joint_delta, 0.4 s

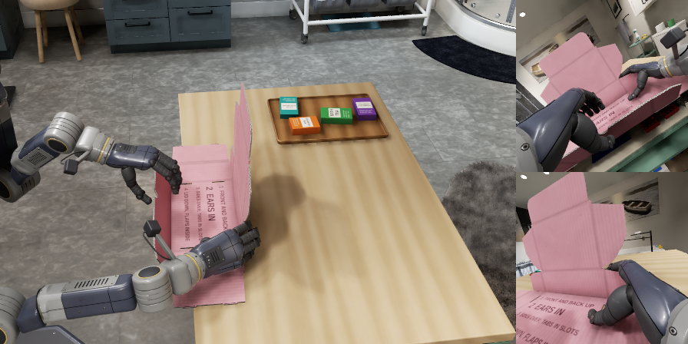R joints 24 21 -19 80 76 -47 -19, 608 -108 891, 30 82 -50, 90 -7 43, 65, tips 16 8 124, 21 87 125, 3 88 125, -12 90 122, -27 79 111. L joints -30 10 -8 120 -22 -69 27, 467 -7 935, 44 -18 -88, -88 12 -46, 54, tips 15 -12 124, 21 -82 125, 4 -82 125, -12 -82 122, -28 -85 109. Torso joints 533. Base. Camera 524 -1054 1783, 12 79 -61, 99 -14 1

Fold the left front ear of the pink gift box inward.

R496497500484510506471501t481498498i499497500m500500500r500500500l501500500 L630504598520750469349539t500520500i500481500m500480500r500481500l500485495 B500500500
